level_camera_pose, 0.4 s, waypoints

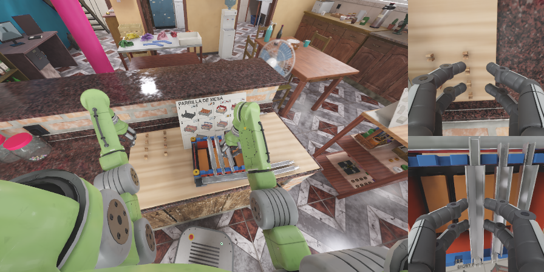R 124 583 363, -13 99 -5, -98 -13 -13, 17, tips 19 -16 146, 18 17 146, -18 17 146, -18 -16 146. L -387 553 403, 0 100 0, -99 0 -12, 29, tips 19 22 147, 18 -22 147, -18 -22 147, -18 23 146. Base. Camera 1667, 0 78 63, 100 0 0
R531646341487599495402487487017t500500500i500500500m500500500r500500500 L403638351500600500401500488029t500500500i500500500m500500500r500500500 B500500500

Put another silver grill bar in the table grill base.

R531648341487599497402486487003t500526486i501463479m501464480r501537478 L403638351500600500401500488028r500499500
